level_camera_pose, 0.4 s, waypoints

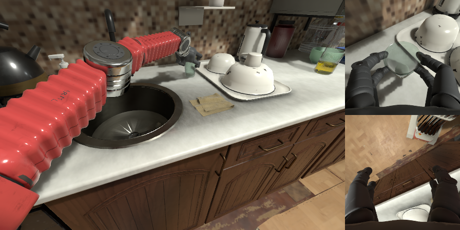R 386 120 143, 0 100 0, -99 0 16, 126, tips 18 -74 147, 18 74 147, -18 74 147, -18 -74 146. L 94 243 807, 31 56 77, 93 0 -37, 57, tips 19 35 146, 18 -38 146, -18 -34 146, -18 34 146. Camera 1182, 0 59 81, 100 0 0
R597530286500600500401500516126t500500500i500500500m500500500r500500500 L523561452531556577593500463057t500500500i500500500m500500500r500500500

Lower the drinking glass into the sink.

Rr500501500 L523559450531556577593500463043t500484497i500522495m500524493r500477494
